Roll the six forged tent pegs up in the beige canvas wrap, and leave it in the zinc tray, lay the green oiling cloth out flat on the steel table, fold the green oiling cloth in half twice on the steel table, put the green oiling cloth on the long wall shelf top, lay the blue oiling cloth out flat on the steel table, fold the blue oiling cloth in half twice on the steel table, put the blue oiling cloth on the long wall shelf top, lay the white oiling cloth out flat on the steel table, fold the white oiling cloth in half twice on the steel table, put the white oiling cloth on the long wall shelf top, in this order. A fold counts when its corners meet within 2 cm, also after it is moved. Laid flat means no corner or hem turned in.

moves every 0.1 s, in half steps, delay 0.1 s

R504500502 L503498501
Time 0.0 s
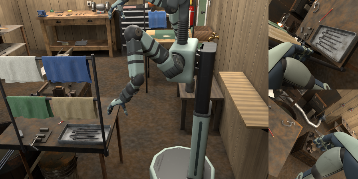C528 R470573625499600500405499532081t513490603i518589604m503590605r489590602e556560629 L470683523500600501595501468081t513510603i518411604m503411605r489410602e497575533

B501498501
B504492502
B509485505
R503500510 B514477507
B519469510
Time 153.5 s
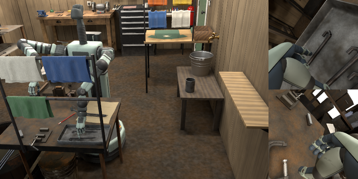C528 R303708637500600500475500403040t512513604i518565605m503565605r489565602e268633707 L401742556502599515511485598061t513510603i513411604m505464563r492466556e437651621

L501484497
L501488497
hold
hold
hold
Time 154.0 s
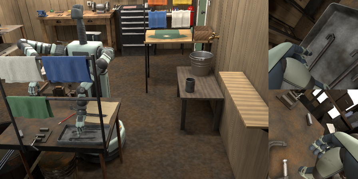C528 R303708637500600500475500403040t512513604i518565605m503565605r489565602e268633707 L401740556502599515511484598061t513510603i513411604m505464563r492466556e437650621

hold
L503498501t500498501i500502501
L503498498497500499500
L502500496496498500500t500495501i500501500
L502500496i500503501
L502500496496498500500t500495501i500505501
L504500495t500482503i500518503m500500498r500500498
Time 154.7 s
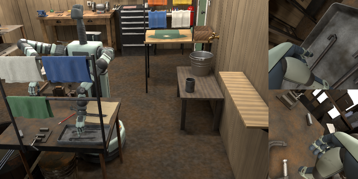C528 R303708637500600500475500403040t512513604i518565605m503565605r489565602e268633707 L401740554501599513510487599054t513506604i513416605m505464563r492466556e437650621

L504500495496500500500t500501500i500501500m499500500r499500500
L503500494494498501500t500502498i500499496m500500501r499500500
L504500495t500504495i500496494m500500501r500500501
L502500496496498500500t500498495i500500494
L502500496496500500500t500496494i500503494
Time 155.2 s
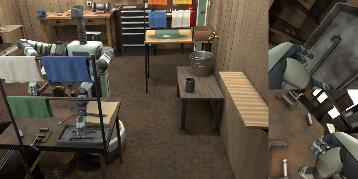C528 R303708637500600500475500403040t512513604i518565605m503565605r489565602e268633707 L402740552501600509508491599045t513501603i513423603m505464563r491466555e437651621

L502500496496500500500t500496494i500504494
L502500496494498501500t500495493i500504494
L500500496t500495493i500504494
L501502497497498499500t500495494i500504495
L501502497497498499500t500496496i500504497
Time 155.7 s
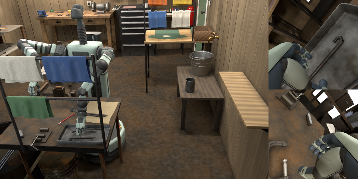C528 R303708637500600500475500403040t512513604i518565605m503565605r489565602e268633707 L402741551500600505507495600034t513493593i513430593m505464563r492466556e437651621

L501502497t500495498i500504499
L501502497498500501500t500496499i500505500
L501504497498498501500t500495500i500505500
L502504496t501496500i501505500
L501504497497498499500t501497500i501505500
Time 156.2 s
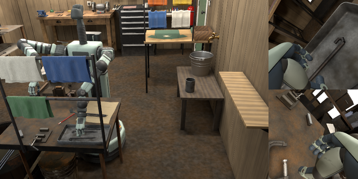C528 R303708637500600500475500403040t512513604i518565605m503565605r489565602e268633707 L402742549500600503505496600022t513485590i514437591m505464563r492466556e436653621

L502504499496500500500t500498500i500505500
L502504499t500497500i500505500
L503506498498498501500t500495500i500504500
L501506497498498501500t501497500i501505500
L501506497t501497500
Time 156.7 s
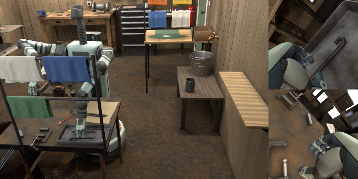C528 R303708637500600500475500403040t512513604i518565605m503565605r489565602e268633707 L402744548500600501505499600014t514480590i514444591m505464563r492466556e436655621

L502504499497498499500t500497500i500503500
Lt500497500
L501500502t500496500
Lt500498499i500503499
Lt501494497i502508497m500500498r500500498
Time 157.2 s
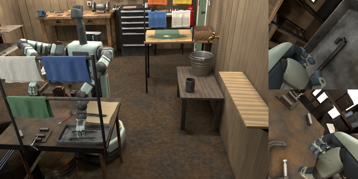C528 R303708637500600500475500403040t512513604i518565605m503565605r489565602e268633707 L401745547500600500504500600008t514476591i515447591m505464563r492466556e435656621

Lt500501500i500500501m500499500r500500499
Lt500500501i500499500m500500501r500500501
Li499496501m500500501r500500501
hold
L503500501t500501500i499497501
L502500499
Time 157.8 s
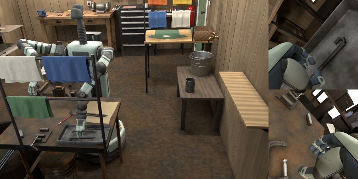C528 R303708637500600500475500403040t512513604i518565605m503565605r489565602e268633707 L401745547500600500504500600006t514474590i515448591m505463563r492466556e434656621

L501502497
L501506497t500501500i500499500
L500508500t500501500
L503510501
L503510501
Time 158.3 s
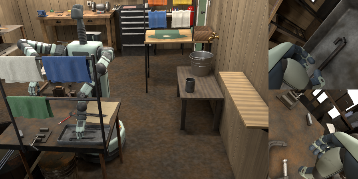C528 R303708637500600500475500403040t512513604i518565605m503565605r489565602e268633707 L401746546500600500504500600009t514475590i515446592m505463563r492466556e433659621

L502512503
L502512503
L501508502
L501504502
hold
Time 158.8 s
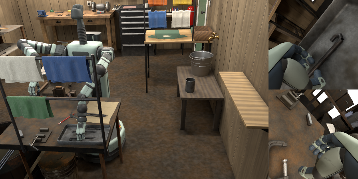C528 R303708637500600500475500403040t512513604i518565605m503565605r489565602e268633707 L401749546500600500503500600009t514476590i515446591m505463563r492466556e432661621

L502502503i500499500
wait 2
Li499499501
Lt500498500i500501501
Lt500495500i500504501
hold
Li500504500
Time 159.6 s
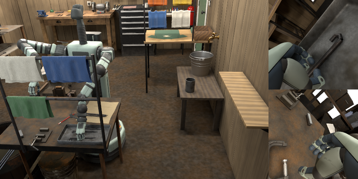C528 R303708637500600500475500403040t512513604i518565605m503565605r489565602e268633707 L401749546500600500504500600004t514472590i515449591m505464562r492466556e432661621

Li500504500
Li500504500
Lt500498500i500504501
Lt500501500i500500501
Lt500498499i500502499m500500498r500500498
Lt501497498m500500497
Lt501495498i501503499r500500497
Lm500500497
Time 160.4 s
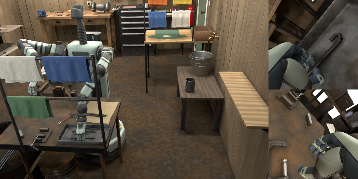C528 R303708637500600500475500403040t512513604i518565605m503565605r489565602e268633707 L401749546500600500503500600000t515470590i516453591m505463560r492466553e432661621

Lr500500498
Lt500497499i500503499m500500497r500500498
Lr500500498
L503500501m500500497r500500498
L503492501
L503484501
L501478502t501496499i501504499m500499499r500499499
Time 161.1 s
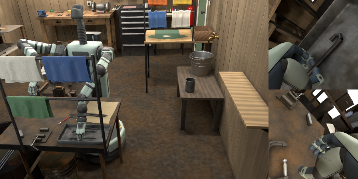C528 R303708637500600500475500403040t512513604i518565605m503565605r489565602e268633707 L401749547500600500504500600000t515470590i515453591m505463555r492466550e432661621

L501476502
L502478503
L504478502
L503478501
L501480502
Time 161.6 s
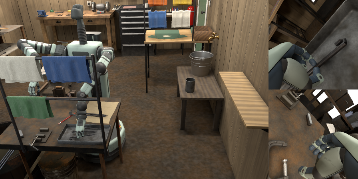C528 R303708637500600500475500403040t512513604i518565605m503565605r489565602e268633707 L402744546500600500504500600000t515470591i516453592m505462554r492465549e434656621

L501478502
L501478502
L501480502
L501480502t500496498i500505497r500499499
L504480502
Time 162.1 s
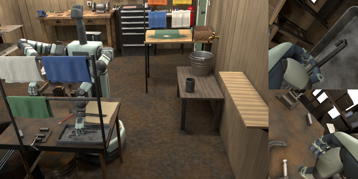C528 R303708637500600500475500403040t512513604i518565605m503565605r489565602e268633707 L401739546500600500504500600000t515470591i516453592m505462554r492465549e435652621

L504478502
L501478502e508494502
L501480502
L504482502
L501478502
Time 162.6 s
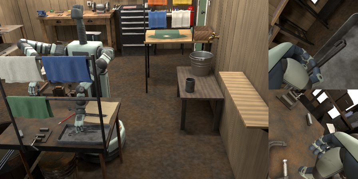C528 R303708637500600500475500403040t512513604i518565605m503565605r489565602e268633707 L401734546500600500504500600000t515470591i515453592m505462554r492464548e437650621

L501478502
L501480502
hold
hold
L502498503
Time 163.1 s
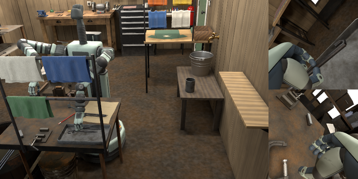C528 R303708637500600500475500403040t512513604i518565605m503565605r489565602e268633707 L401730546500600500504500600000t515470591i515453592m505462554r492464548e437647621

L502494508
L502490512
L503486521
L504484532
L507486544500504500500
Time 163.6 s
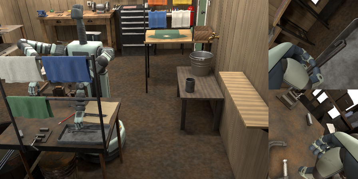C528 R303708637500600500475500403040t512513604i518565605m503565605r489565602e268633707 L402728549500600500504500600000t515470591i515453592m505462554r492464548e439644622

L508492555501508502500
L508496560501510502500
L508498562500510500500
L508498567500508500500
L507498569500508500500
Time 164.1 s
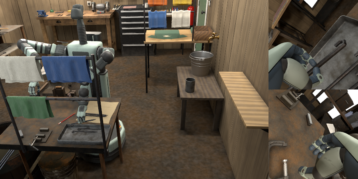C528 R303708637500600500475500403040t512513604i518565605m503565605r489565602e268633707 L403727564500600500511500599000t515470591i515453592m505462554r492464548e451636624

L509498569500510500500
L510498566500510500500e534490511
L509500569e530496508
L509502569501502502500e520494507
L512508574e513492507
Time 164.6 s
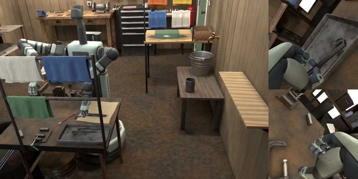C528 R303708637500600500475500403040t512513604i518565605m503565605r489565602e268633707 L405727581500600499517501598000t515470591i515453592m505462554r492464548e458633627

L514512577e509498504
L515516579e507504501
L515518574e501508497
L512522567e494512494
L511524556e489516493
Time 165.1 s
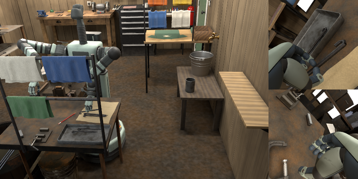C528 R303708637500600500475500403040t512513604i518565605m503565605r489565602e268633707 L409731602499600500517500598000t515470591i515453592m505462554r492464548e460633627

L509524541e491518492
L507522524
L504524511
L503528505
L501526502
